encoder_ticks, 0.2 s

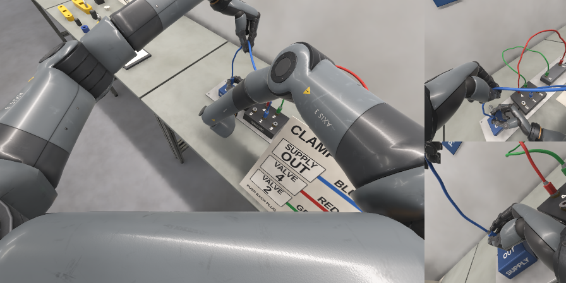R joints 88 8 -134 67 -157 87 52, 679 -87 99, 96 27 -4, 27 -96 6, 12, tips 17 32 124, 25 61 125, 6 60 126, -13 40 67. L joints 76 24 -49 70 92 -68 0, 628 -109 283, -28 -19 -94, -51 86 -2, 0, tips 16 -43 124, 24 -51 125, 6 -46 124, -14 -43 57. Torso joints 745. Base. Head 0 62. Camera 114 0 621, 47 0 -88, 0 -100 0
3045,2135,527,2814,263,3041,2641,12,17,32,124,25,61,125,6,60,126,-13,40,67,2908,2325,1487,2848,3090,1270,2047,0,16,-43,124,24,-51,125,6,-46,124,-14,-43,57,745,0,0,2048,2048,2752

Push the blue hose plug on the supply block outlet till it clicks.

3045,2135,528,2813,263,3041,2641,0,20,59,112,24,45,119,6,47,118,-13,40,64,2908,2325,1487,2848,3090,1270,2047,0,22,-73,109,22,-33,117,6,-33,116,-13,-42,57,745,0,0,2048,2048,2752
